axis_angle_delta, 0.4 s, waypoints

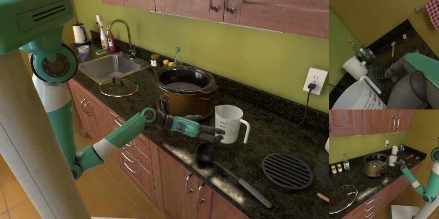R 265 -483 118, 54 -76 -37, -82 -58 0, 119, tips 21 -14 152, 30 130 154, 6 130 155. Camera -511 -383 718, 83 10 -55, 8 -100 -6

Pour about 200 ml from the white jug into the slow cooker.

position: 2.7 -4.3 -1.9; rotation: -0.02 -0.01 1.00 0.5; thumb: 0.0 0.0 0.0; index: 0.0 0.0 0.0; middle: 0.0 0.0 0.0
